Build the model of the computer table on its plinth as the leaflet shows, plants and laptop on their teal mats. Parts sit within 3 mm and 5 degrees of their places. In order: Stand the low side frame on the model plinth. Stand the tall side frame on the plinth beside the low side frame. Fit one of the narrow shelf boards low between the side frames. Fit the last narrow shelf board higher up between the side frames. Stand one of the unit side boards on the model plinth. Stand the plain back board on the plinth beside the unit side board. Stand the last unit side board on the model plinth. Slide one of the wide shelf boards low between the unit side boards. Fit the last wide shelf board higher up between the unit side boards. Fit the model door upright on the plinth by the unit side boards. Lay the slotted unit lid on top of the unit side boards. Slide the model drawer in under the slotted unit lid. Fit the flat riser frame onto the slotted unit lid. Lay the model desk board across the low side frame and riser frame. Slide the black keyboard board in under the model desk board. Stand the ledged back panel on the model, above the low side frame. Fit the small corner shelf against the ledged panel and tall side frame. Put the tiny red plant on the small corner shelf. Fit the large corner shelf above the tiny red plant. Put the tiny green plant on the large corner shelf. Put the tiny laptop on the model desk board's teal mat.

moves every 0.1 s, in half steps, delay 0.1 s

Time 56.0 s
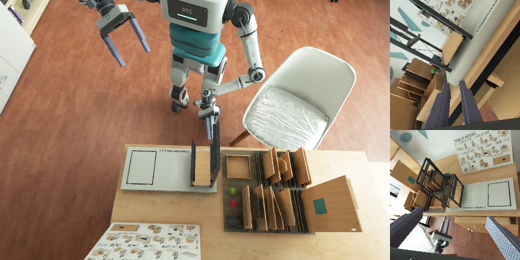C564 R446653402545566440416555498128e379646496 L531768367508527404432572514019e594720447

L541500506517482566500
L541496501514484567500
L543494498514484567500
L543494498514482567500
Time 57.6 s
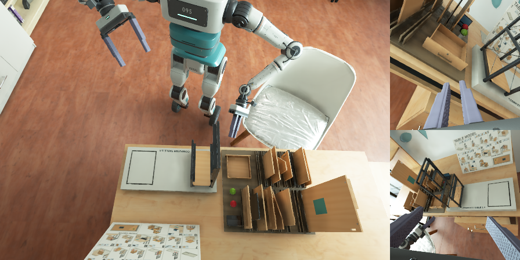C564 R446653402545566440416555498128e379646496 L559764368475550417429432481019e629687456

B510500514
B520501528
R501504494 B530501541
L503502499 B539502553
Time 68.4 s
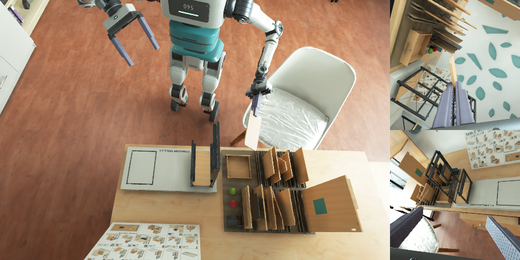C564 R455653404550566444417555490128e379646492 L579721378476510403558421477004e621703513

L421518527499486474500
L409522532501484470500
L402524535501484468500
L399524533499486467500
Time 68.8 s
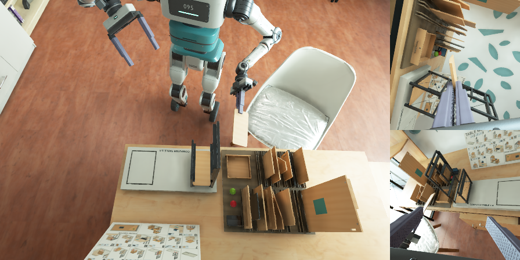C564 R455653404550566444417555490128e379646492 L563725383488514402545412483004e619707507

L395522528496492467500
L391518523491498469500e404564489
L388516517488502469500e410550486
L391514514487504471500e419538484
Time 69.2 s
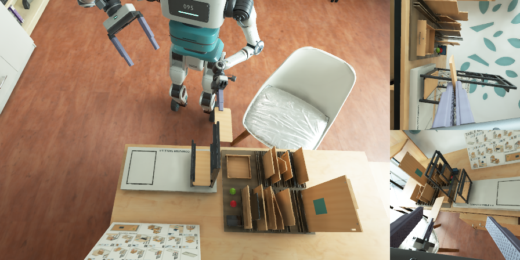C564 R455653404550566444417555490128e379646492 L540729390500511401523403489004e598724504

L400510512486506473500e440526471
L422508509489506479500e466516459
L450506505494504487500e486508461
L476504502497504493500e495502476
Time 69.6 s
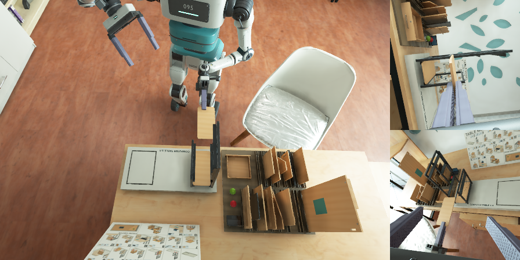C564 R455653404550566444417555490128e379646492 L517732392499501400502400499004e584731498

Le501500491
hold
hold
hold
hold
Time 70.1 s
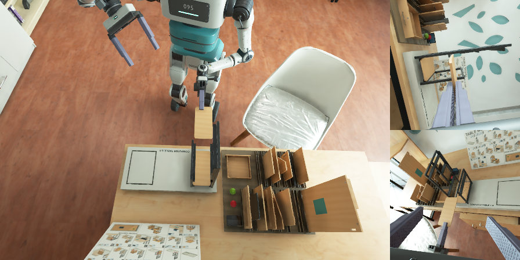C564 R455653404550566444417555490128e379646492 L515732392497500400500400500004e584731495

hold
L503500499
hold
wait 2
L499500497500498500500
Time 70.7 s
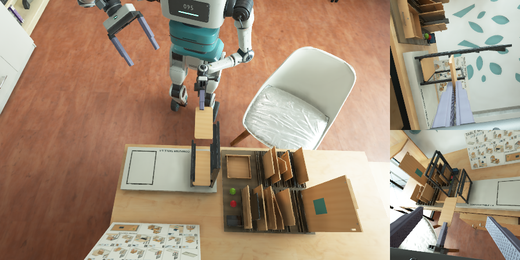C564 R455653404550566444417555490128e379646492 L515732392497500400500400500004e584731495

L498498492
L497498486
L496500479
L496500472
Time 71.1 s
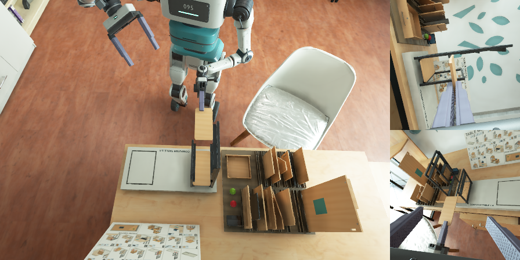C564 R455653404550566444417555490128e379646492 L515732390498500400500400500004e583732494

L497500466
L500502458
L499500451
L499502443
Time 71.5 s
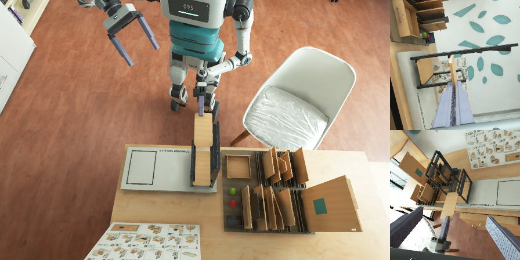C564 R455653404550566444417555490128e379646492 L514732381498500400500400500004e580732489

L500502434
L498502429
L498502425
L497504424
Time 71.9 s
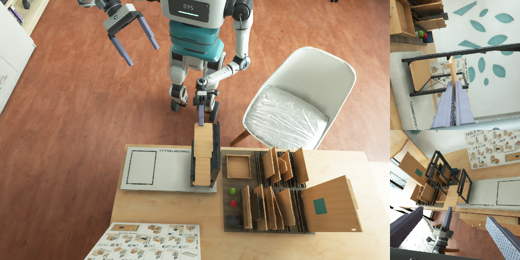C564 R455653404550566444417555490128e379646492 L514733366498500400500400500004e577732480

L497504426
L498502433
L498502441
L500502453
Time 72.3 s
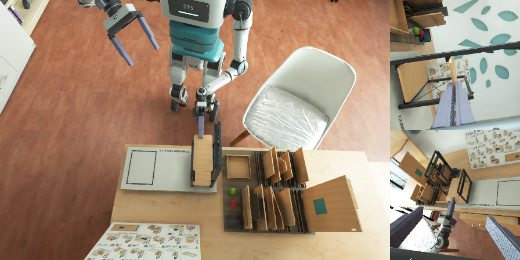C564 R455653404550566444417555490128e379646492 L514734350498500400500400500004e572731469

L498502464
L498502473
L501502479
L500504488
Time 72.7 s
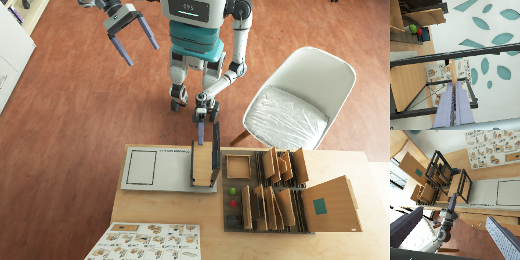C564 R455653404550566444417555490128e379646492 L513734342498500400500400500004e569729463

L499502495
L498500499
L500500500
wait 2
L500500500499500502510
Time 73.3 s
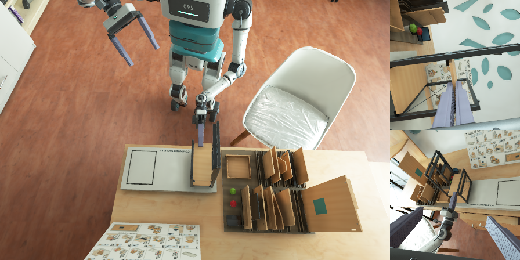C564 R455653404550566444417555490128e379646492 L513735341498500400500400500004e568729462

hold
L500500500
hold
hold
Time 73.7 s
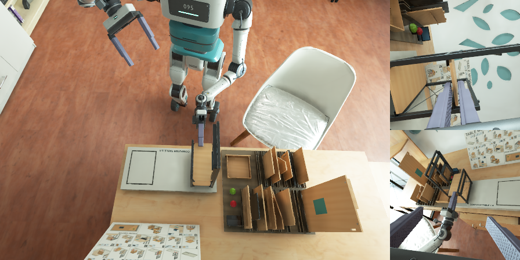C564 R455653404550566444417555490128e379646492 L513735341498500400501400500014e568729462

hold
L500500507e507498500
L501500522
L504500540
L510500557502498501500
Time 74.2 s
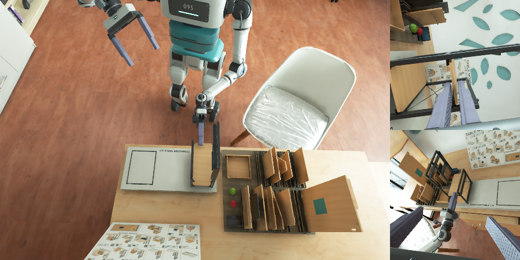C564 R455653404550566444417555490128e379646492 L513735343498500400501400500014e569729462

L526498562503494507505
L553496555507488516500
L583496540511484525500
L606496529514480532500
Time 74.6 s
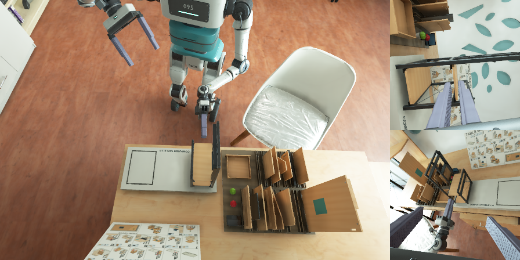C564 R455653404550566444417555490128e379646492 L520734356502504400507400497019e575731473

L618496521514476534500
L621496519515474537500e539494533
L624496518517474538500e542492527
L623496520517474538500e541490525
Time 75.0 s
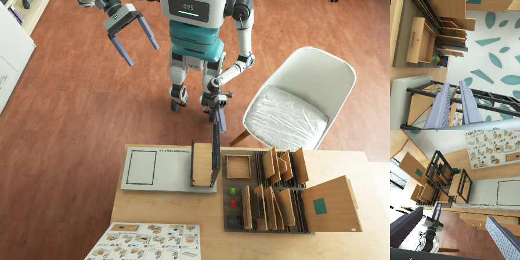C564 R455653404550566444417555490128e379646492 L545733362516517403534407489019e585731482

L620498521518474536500
L620498521518474536500
L619498522518474536500
L619498522517474538500
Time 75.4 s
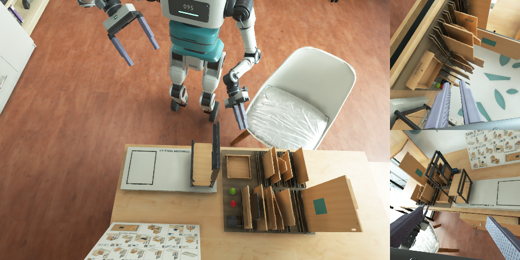C564 R455653404550566444417555490128e379646492 L573733366526537411562422486019e594728487

L618496521518474536500
L616496520519472535500
L617496519521472536500
L616492516522472537500
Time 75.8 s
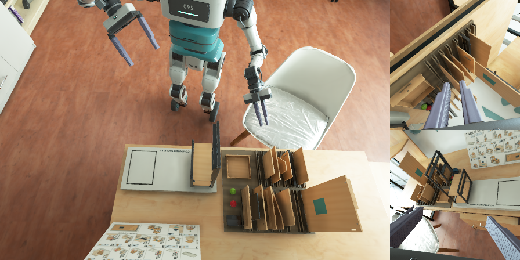C564 R455653404550566444417555490128e379646492 L599732371530556423583445492019e602723488

L614490517523472535500
L614490517523472535500
L614490517523472535500
L612490516523472535500
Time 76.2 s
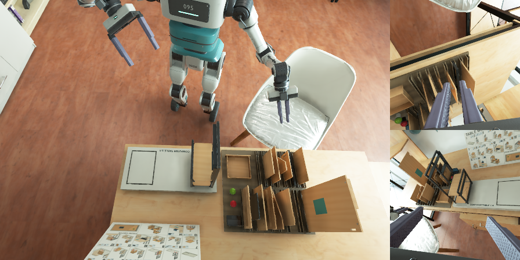C564 R455653404550566444417555490128e379646492 L625730375525576441596471503019e609718479

L607490515522472534500
L603488515521474531500
L585490514520478526500
L561492511513484517500
